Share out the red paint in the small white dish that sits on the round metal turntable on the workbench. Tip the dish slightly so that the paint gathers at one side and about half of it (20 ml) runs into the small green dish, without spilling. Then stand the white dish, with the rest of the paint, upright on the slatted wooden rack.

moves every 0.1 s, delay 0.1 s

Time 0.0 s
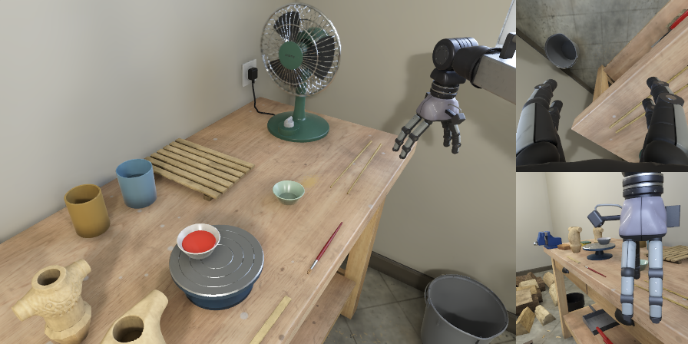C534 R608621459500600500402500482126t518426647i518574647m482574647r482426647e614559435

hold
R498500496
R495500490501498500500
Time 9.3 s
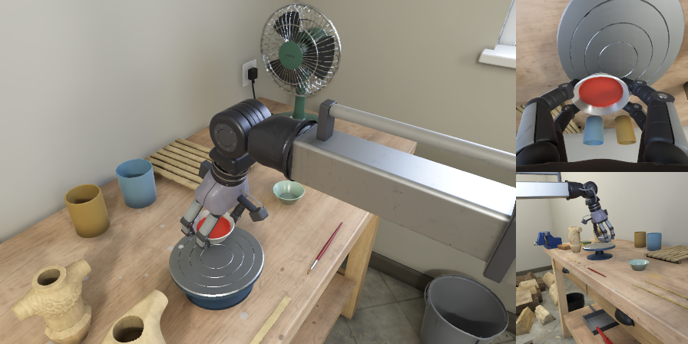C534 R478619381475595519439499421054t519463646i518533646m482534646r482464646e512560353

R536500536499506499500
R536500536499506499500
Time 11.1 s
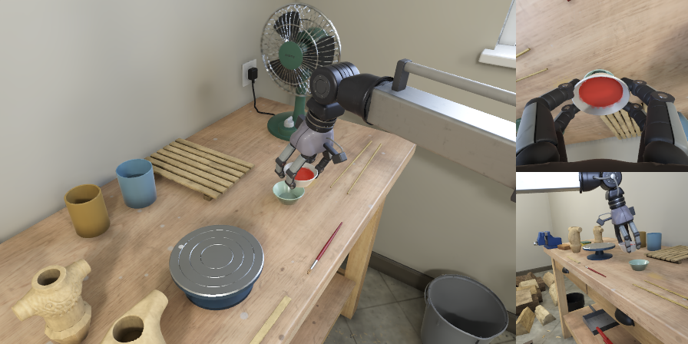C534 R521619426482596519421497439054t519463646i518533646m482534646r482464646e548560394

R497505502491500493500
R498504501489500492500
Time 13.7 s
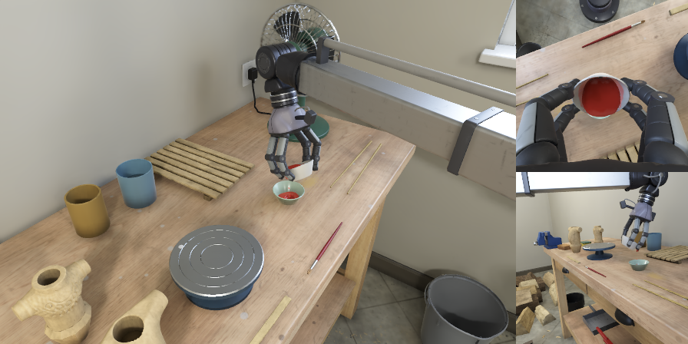C534 R520617426521592468419498441054t519463646i518533646m482534646r482464646e522560426

hold
hold
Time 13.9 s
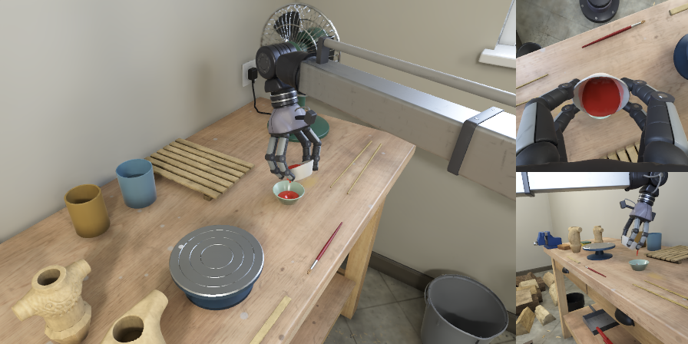C534 R520617426521592468419498441054t519463646i518533646m482534646r482464646e522560426

hold
hold
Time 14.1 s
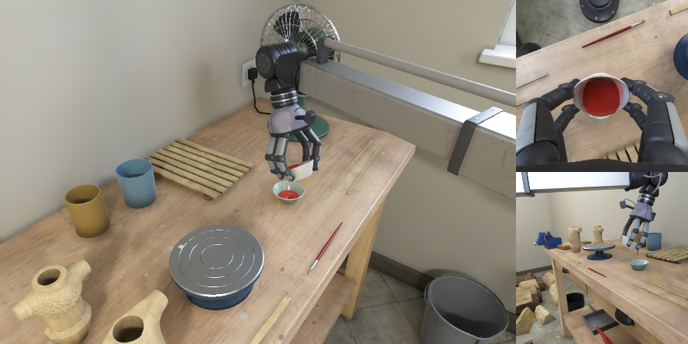C534 R520617426521592468419498441054t519463646i518533646m482534646r482464646e522560426

hold
hold
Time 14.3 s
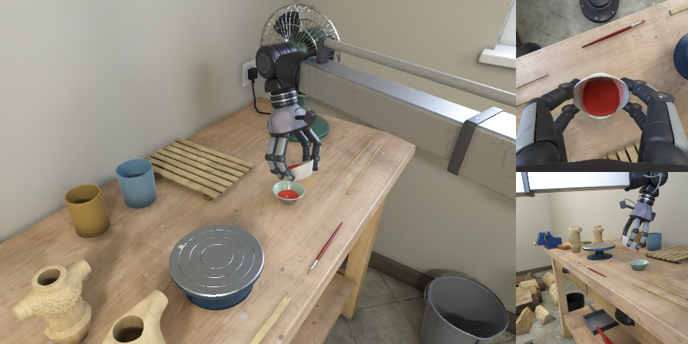C534 R520617426521592468419498441054t519463646i518533646m482534646r482464646e522560426

hold
hold
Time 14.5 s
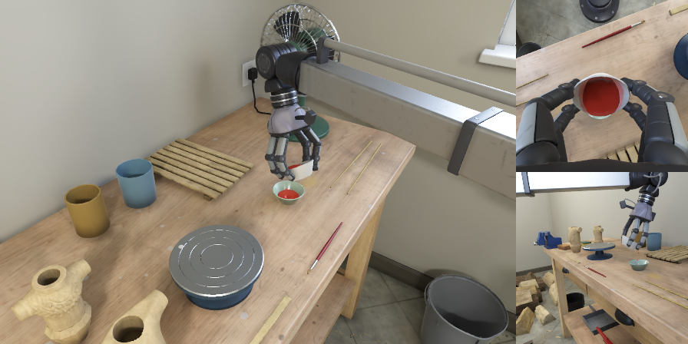C534 R520617426521592468419498441054t519463646i518533646m482534646r482464646e522560426

hold
hold
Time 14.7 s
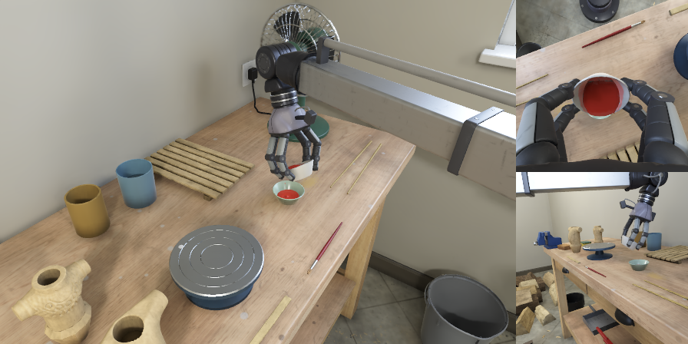C534 R520617426521592468419498441054t519463646i518533646m482534646r482464646e522560426

R501500501
hold
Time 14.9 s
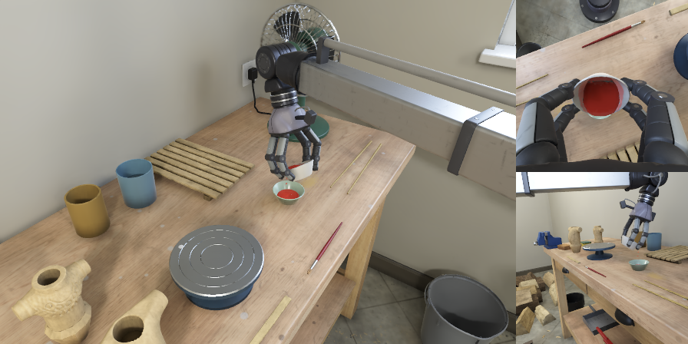C534 R520617426521592468419498441054t519463646i518533646m482534646r482464646e522560426

hold
hold
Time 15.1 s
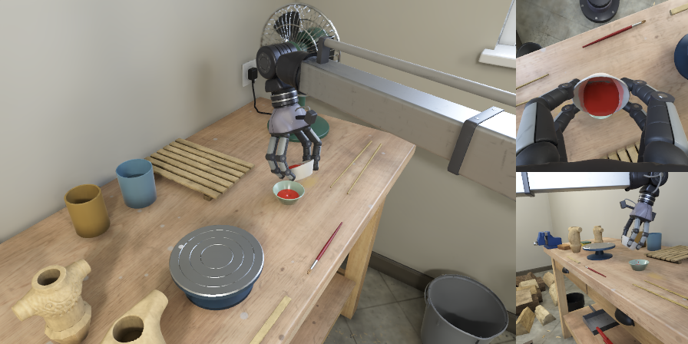C534 R521617426521592468419498441054t519463646i518533646m482534646r482464646e523560426

hold
R501500500500500501500
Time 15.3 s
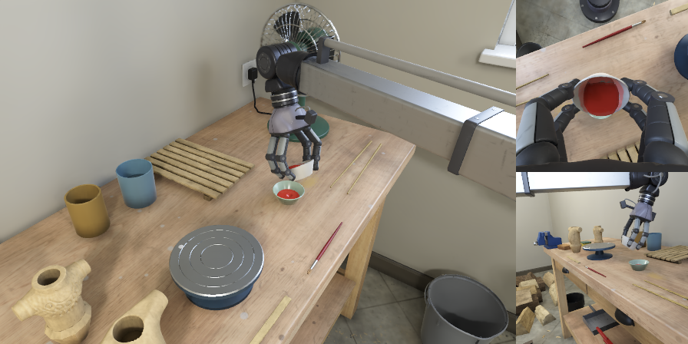C534 R521617426521592468419498441054t519463646i518533646m482534646r482464646e523560426

R501502500502500502500
R501504499504500503500
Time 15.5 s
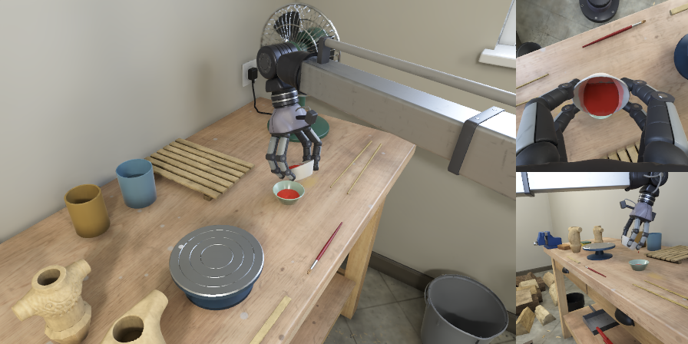C534 R521617427521593468419497441054t519463646i518533646m482534646r482464646e523560426

R500505499506500504500
R500505499506500505500
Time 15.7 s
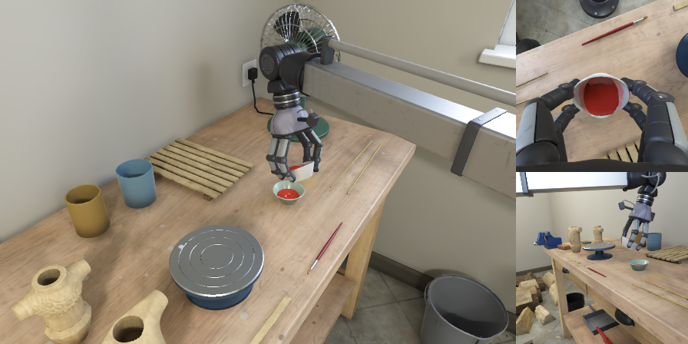C534 R521618426518594471420498441054t519463646i518533646m482534646r482464646e524560425

R501504499506500505500
R501503499505500504500
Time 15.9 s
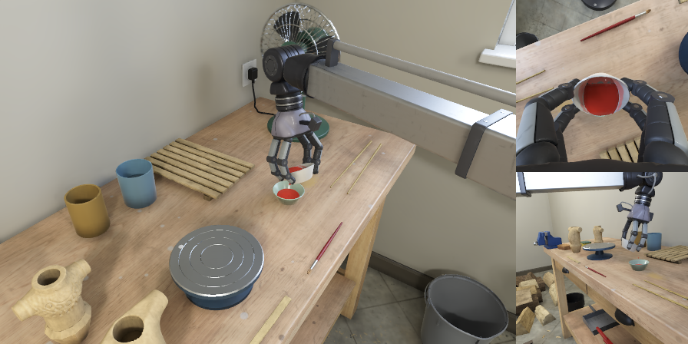C534 R521619426515596475420497441054t519463646i518533646m482534646r482464646e526560422

R501503499505500503500
R500503500504500503500
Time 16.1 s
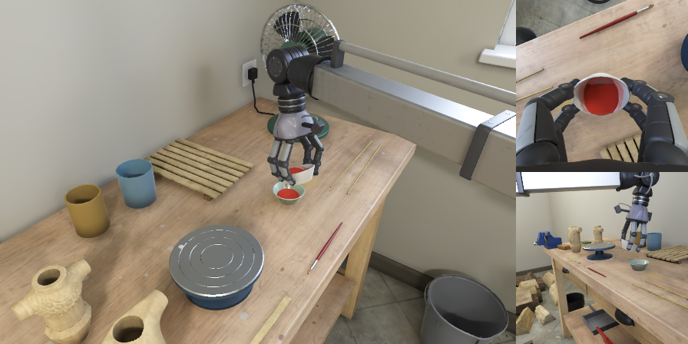C534 R521620426512597479420497440054t519463646i518533646m482534646r482464646e528560420

R500503500504500503500
R500502500505500504500
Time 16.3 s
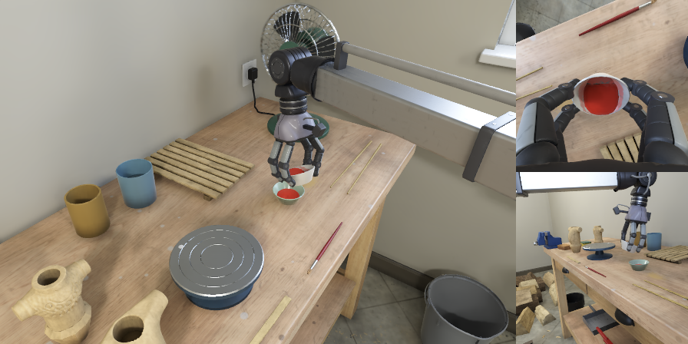C534 R521620426510598482420497440054t519463646i518533646m482534646r482464646e529560418

R501502499506500505500
R501502499508500506500
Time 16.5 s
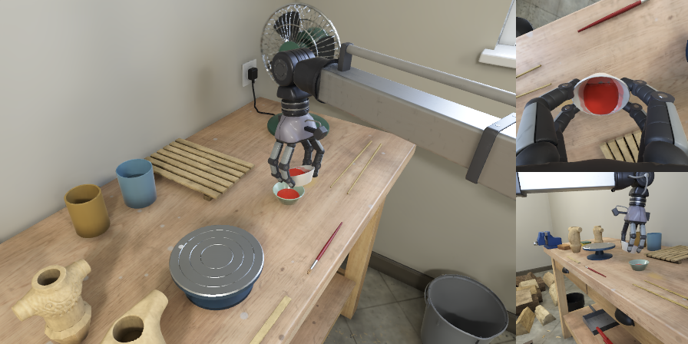C534 R521621426507599485420497440054t519463646i518533646m482534646r482464646e531560416

R501503499510500508500
R500502499512500509500
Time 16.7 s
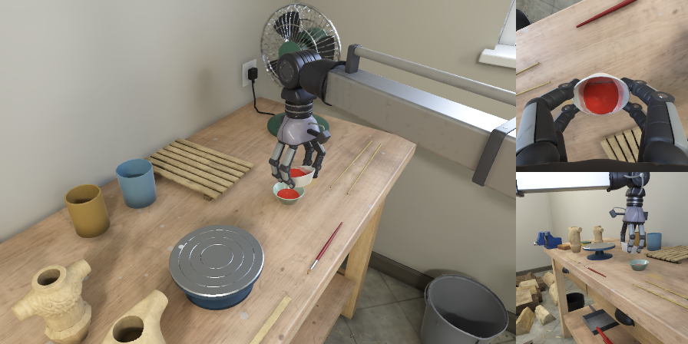C534 R521621427503600491420497440054t519463646i518533646m482534646r482464646e533560413

R501500499513500510500
R500498499513500509500
